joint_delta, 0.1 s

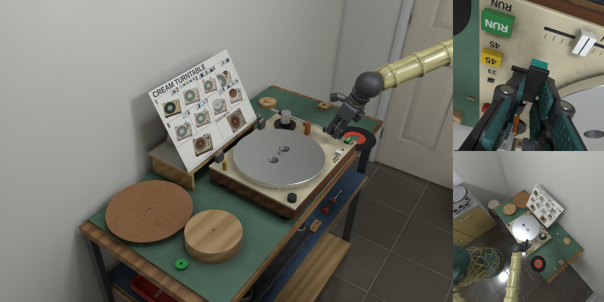R joints 118 61 52 117 76 60 60, 732 -327 163, 39 0 -92, 1 100 0, 17. Torso joints 718. Base. Camera 250 925 1042, 49 -63 -60, -79 -61 -1

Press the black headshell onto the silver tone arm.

R499509498505481489506483 B500500500
